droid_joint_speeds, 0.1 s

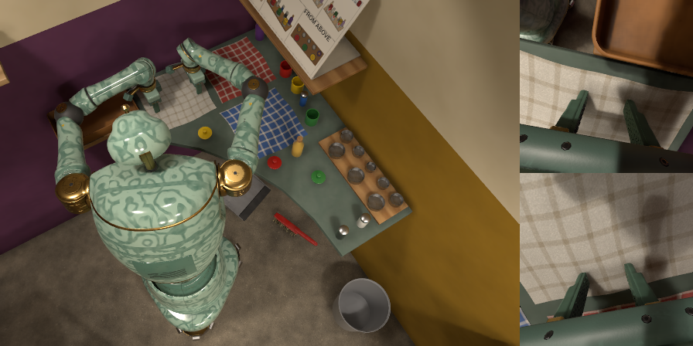R joints 113 23 -98 76 -115 104 -93, 618 -127 17, 1 0 -100, 92 39 1, 51. L joints 98 15 -77 87 126 -126 48, 551 40 13, 0 0 -100, 91 41 0, 51. Torso joints 182. Base. Camera -414 -213 1451, 40 -8 -91, -12 -99 3

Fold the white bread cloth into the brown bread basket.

[-0.03, 0.01, 0.00, 0.01, -0.01, -0.02, 0.02, 0.54, -0.03, 0.00, 0.00, -0.01, -0.03, 0.01, -0.02, 0.54, 0.000, 0.000, 0.000, 0.00]
